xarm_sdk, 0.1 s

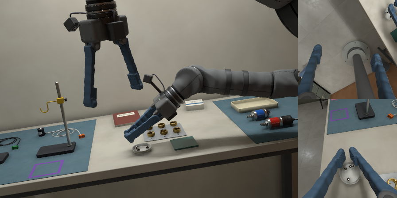R 640 221 856, 41 71 -57, 87 -50 1, 11. L 444 354 1052, 0 0 -100, 21 -98 0, 124. Camera -190 692 1228, 80 -54 -27, -58 -80 -13
right.set_servo_cartesian([639.6, 221.2, 855.7, 179.3, -55.3, 60.5])
right.set_gripper_position(75)
left.set_servo_cartesian([444.4, 354.0, 1052.0, -180.0, 0.0, 12.3])
left.set_gripper_position(850)

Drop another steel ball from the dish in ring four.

right.set_servo_cartesian([637.7, 220.1, 855.2, 180.0, -55.3, 60.0])
